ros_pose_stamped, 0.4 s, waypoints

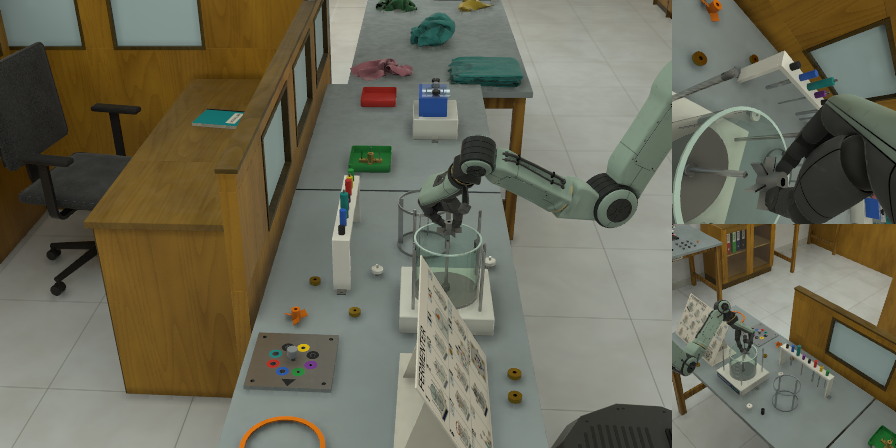R 597 31 235, -29 -39 -88, 91 -40 -12, 5, tips 19 40 148, 21 74 150, 8 54 76, -14 51 68. Base. Camera 627 1683 1151, 12 -86 -49, -99 -13 -3
pose: {position: {x: 0.5970, y: 0.0306, z: 0.2352}, orientation: {x: 0.803, y: 0.541, z: -0.235, w: 0.083}}
gripper: {position: 0.0052}
thumb: {thumb_x: 0.0195, thumb_y: 0.0395, thumb_z: 0.1484}
index: {index_x: 0.0210, index_y: 0.0737, index_z: 0.1500}
middle: {middle_x: 0.0081, middle_y: 0.0540, middle_z: 0.0760}
ring: {ring_x: -0.0137, ring_y: 0.0514, ring_z: 0.0679}
base: {forward: 0.0000, left: 0.0000, turn_left: 0.000}

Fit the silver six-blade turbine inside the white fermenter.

pose: {position: {x: 0.5988, y: 0.0498, z: 0.2380}, orientation: {x: 0.804, y: 0.539, z: -0.236, w: 0.082}}
gripper: {position: 0.0000}
thumb: {thumb_x: 0.0213, thumb_y: 0.0533, thumb_z: 0.1445}
index: {index_x: 0.0229, index_y: 0.0592, index_z: 0.1453}
middle: {middle_x: 0.0081, middle_y: 0.0542, middle_z: 0.0766}
ring: {ring_x: -0.0137, ring_y: 0.0515, ring_z: 0.0678}
